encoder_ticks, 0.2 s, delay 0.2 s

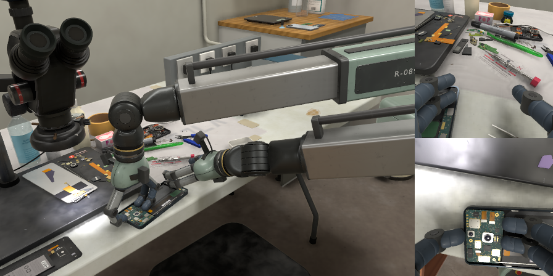R joints 5 84 275 1 -80 130, 758 -226 3, 8 0 -100, -70 -71 -6, 38, tips 0 -29 130, 12 27 131, -12 26 130. L joints -37 73 169 56 -17 31, 632 -341 29, 54 -71 -44, -78 -62 4, 69, tips 0 44 144, 12 -43 145, -12 -42 145. Torso joints 546. Camera 711 415 509, -17 -87 -46, -98 21 -3
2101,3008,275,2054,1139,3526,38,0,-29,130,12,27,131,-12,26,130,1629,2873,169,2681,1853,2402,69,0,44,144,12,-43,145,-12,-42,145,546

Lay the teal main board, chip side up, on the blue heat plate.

2093,3009,275,2029,1136,3536,23,0,-25,128,12,24,130,-12,23,129,1631,2869,172,2692,1845,2402,71,0,44,144,12,-43,145,-12,-47,146,546
